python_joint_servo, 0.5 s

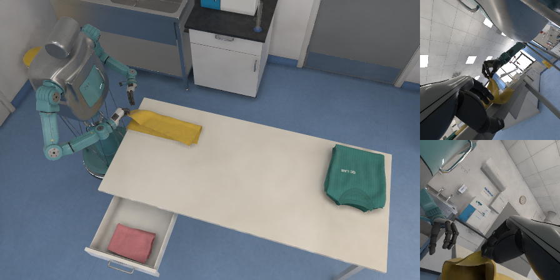R joints 12 46 -47 118 -65 19 105, 331 -29 922, 17 70 -70, 31 63 71, 0, tips 13 38 125, 21 44 123, 5 46 125. L joints -23 20 -5 98 120 -57 -116, 280 116 814, 37 -70 -61, -29 54 -79, 44, tips 15 -17 125, 21 -77 126, 4 -77 125. Torso joints 348. Base. Camera 1253 -1086 2678, -18 49 -85, 96 29 -3
right.servo_j([0.205, 0.808, -0.826, 2.062, -1.141, 0.331, 1.824])
right.gripper.move(0.000)
right.move_thumb(0.013, 0.038, 0.125)
right.move_index(0.021, 0.044, 0.123)
right.move_middle(0.005, 0.046, 0.125)
left.servo_j([-0.400, 0.343, -0.082, 1.708, 2.100, -0.993, -2.031])
left.gripper.move(0.044)
left.move_thumb(0.015, -0.017, 0.125)
left.move_index(0.021, -0.077, 0.126)
left.move_middle(0.004, -0.077, 0.125)
torso.move(0.348)
base.move(0.000, 0.000, 0.000)

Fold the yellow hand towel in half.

right.servo_j([-0.137, 0.606, -0.476, 1.884, -0.869, 0.632, 1.272])
right.move_thumb(0.020, 0.074, 0.106)
right.move_index(0.018, 0.024, 0.112)
right.move_middle(0.005, 0.035, 0.118)
left.gripper.move(0.045)
left.move_thumb(0.016, -0.017, 0.125)
left.move_middle(0.004, -0.076, 0.125)
